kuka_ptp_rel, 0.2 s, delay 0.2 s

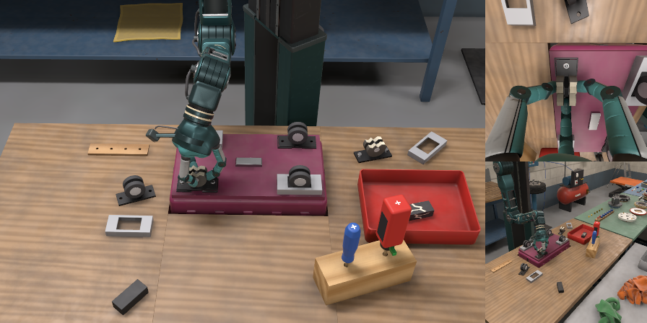R joints -59 1 115 -20 -81 -152, 296 283 89, 0 0 -100, -89 -45 0, 28, tips 0 -22 152, 20 12 152, -18 10 151. Torso joints 803. Base. Camera 698 1139 1096, -36 -60 -72, -85 52 -1

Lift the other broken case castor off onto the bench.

PTP_REL {A1 0.02, A2 0.41, A3 0.72, A4 0.06, A5 -1.09, A6 -0.40}
GRIP(12.3)
